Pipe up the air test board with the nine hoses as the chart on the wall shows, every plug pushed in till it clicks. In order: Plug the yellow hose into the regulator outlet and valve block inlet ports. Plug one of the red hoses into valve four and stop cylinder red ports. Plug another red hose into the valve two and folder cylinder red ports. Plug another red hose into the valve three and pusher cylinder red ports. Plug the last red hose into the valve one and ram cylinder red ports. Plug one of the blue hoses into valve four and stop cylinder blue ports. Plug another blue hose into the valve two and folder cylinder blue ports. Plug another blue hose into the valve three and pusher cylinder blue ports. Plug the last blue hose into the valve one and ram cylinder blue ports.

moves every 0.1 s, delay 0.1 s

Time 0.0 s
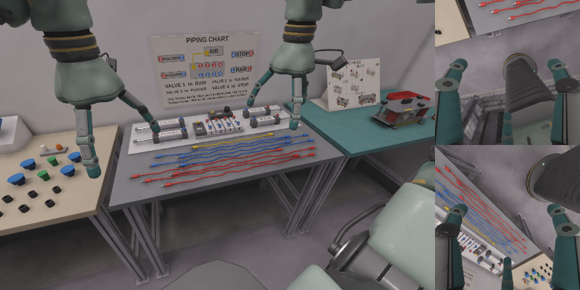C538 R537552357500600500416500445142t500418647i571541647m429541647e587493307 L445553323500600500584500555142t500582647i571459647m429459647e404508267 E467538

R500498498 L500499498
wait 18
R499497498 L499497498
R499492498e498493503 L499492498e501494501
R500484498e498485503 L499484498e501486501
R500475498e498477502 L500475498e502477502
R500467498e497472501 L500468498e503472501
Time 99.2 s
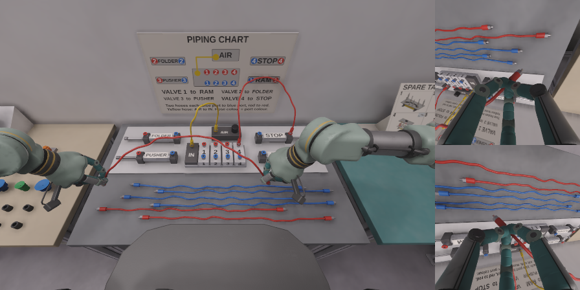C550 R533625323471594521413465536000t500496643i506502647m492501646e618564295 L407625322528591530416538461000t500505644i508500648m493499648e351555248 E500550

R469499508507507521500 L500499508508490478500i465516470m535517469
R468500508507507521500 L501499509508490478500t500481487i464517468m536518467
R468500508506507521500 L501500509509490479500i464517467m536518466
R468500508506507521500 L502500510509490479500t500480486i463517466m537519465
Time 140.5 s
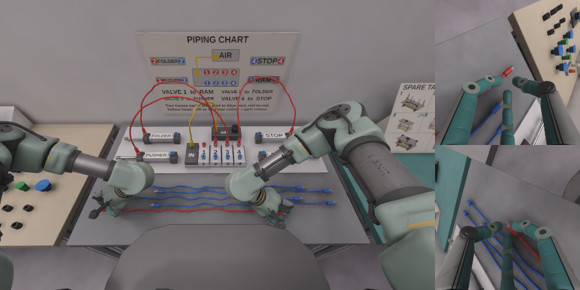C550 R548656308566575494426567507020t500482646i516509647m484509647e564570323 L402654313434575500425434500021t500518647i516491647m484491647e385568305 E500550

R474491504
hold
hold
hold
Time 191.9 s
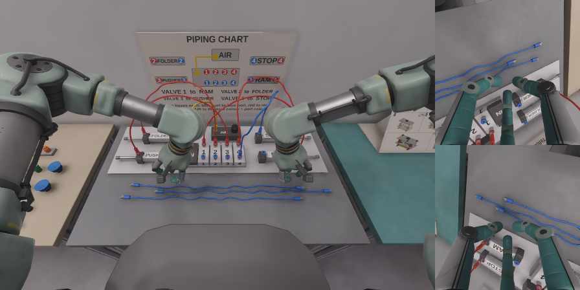C550 R558631328539592499410539521021t500482647i516509647m484509646e592537314 L454631328461592499410462479021t500519647i516491646m484491647e415546322 E500550

R502526482495491484500e468530517 L439526488495509516500
R502530486495491484500e468536515 L439530491495509516500e488515497
R501532490495491484500e467540513 L443532493495509516500e484529493
R501533494496491485500e472546509 L452533496496509516500
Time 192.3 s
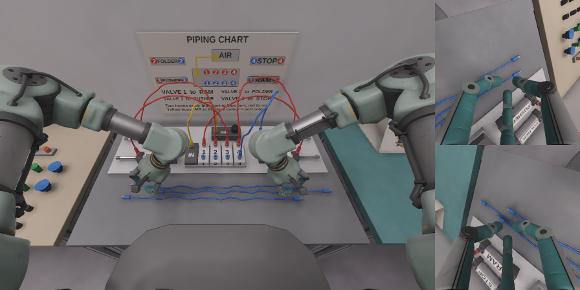C550 R559640322556583498417556509021t500482647i516509647m484509646e582546320 L433640325445584499417445491021t500519647i516491646m484491647e408550320 E500550

R501533496496492487500e477546505 L464532497496508514500e492542494
R501530498e488544500 L478530498e496538494
R501526498e495534498 L489525498e496532493
R501516499500499499500e500522497 L496516499
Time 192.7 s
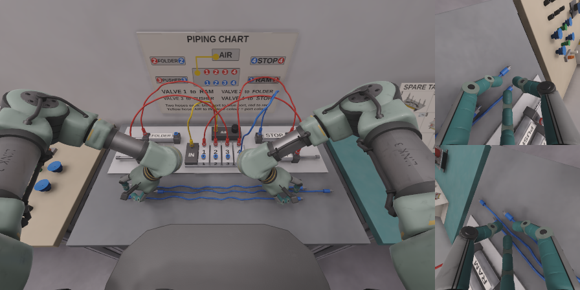C550 R560652321567574500426567500021t500482647i516509647m484509646e574563322 L420652324434575500425434500021t500519647i516491646m484491647e405564317 E500550

hold
R500501499
hold
hold
hold
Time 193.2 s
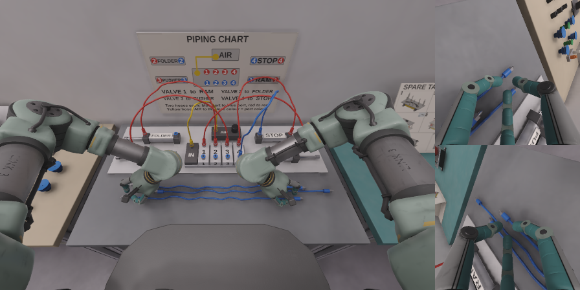C550 R560654321567574500426567499021t500482647i516509647m484509646e574565322 L420654324434575500425434500021t500519647i516491646m484491647e404566317 E500550

hold
R501499499 L502498499
R502499499
hold
L501499499
hold
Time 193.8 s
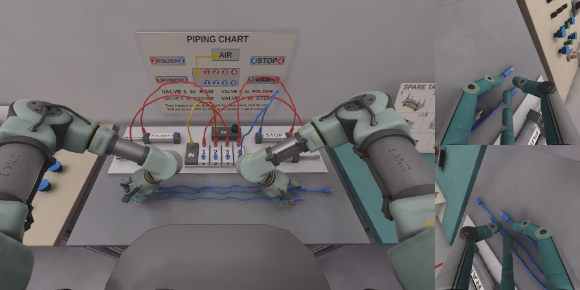C550 R560654322567574500426567499021t500482647i516509647m484509646e575565321 L420654324434575500425434500021t500519647i516491646m484491647e405566317 E500550

hold
R507505499 L494505498500501500500
R514511499 L489512498
R517517499 L486518497500501501500
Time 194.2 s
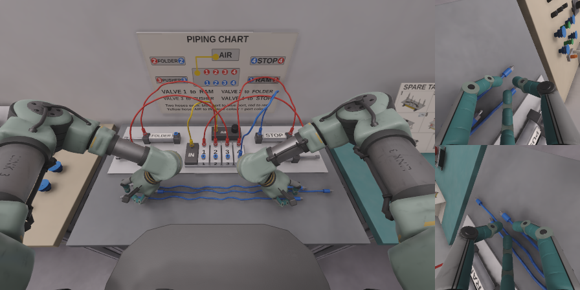C550 R562655322567574500426567499021t500482647i516509647m484509646e576566321 L419655324434575501425434501021t500519647i516491646m484491647e404567316 E500550

R514519499 L489519498500501501500
R509516499 L493516498
R504513498 L497512499
R501508499501500500500 L499508499
